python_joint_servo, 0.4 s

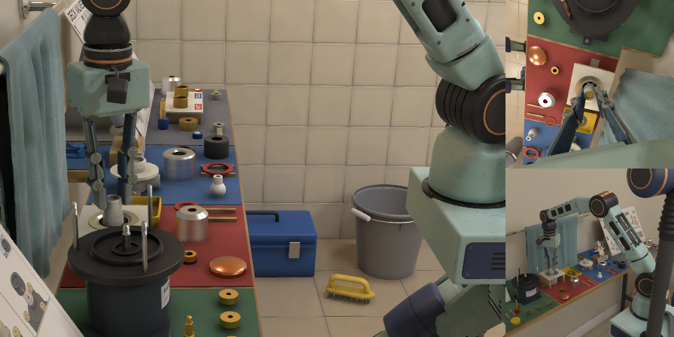R joints -17 34 -10 81 6 66 67, 583 99 102, 0 0 -100, 87 49 0, 24. Torso joints 217. Base. Camera 466 1103 521, -7 -93 -36, -100 7 3
arm.servo_j([-0.292, 0.586, -0.175, 1.405, 0.107, 1.155, 1.165])
arm.gripper.move(0.024)
torso.move(0.217)
base.move(0.000, 0.000, 0.000)

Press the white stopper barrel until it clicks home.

arm.servo_j([-0.293, 0.586, -0.177, 1.400, 0.108, 1.161, 1.173])
arm.gripper.move(0.045)
